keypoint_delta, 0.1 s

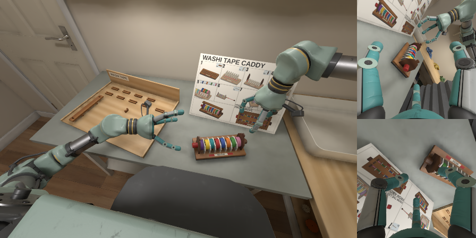R 298 412 349, -6 100 0, -100 -6 -7, 80, tips 0 -28 147, 50 29 147, -50 29 147. L -6 424 322, 99 14 9, 14 -99 1, 142, tips 0 82 147, 71 -41 147, -71 -41 147. Base. Head 12 50. Camera 547, 0 76 65, 100 0 0

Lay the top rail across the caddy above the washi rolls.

R495501507505500498496500497i500500500m500500500 L495503506499500500501500498t500500500i500501500m500500500 B521515500 E500500
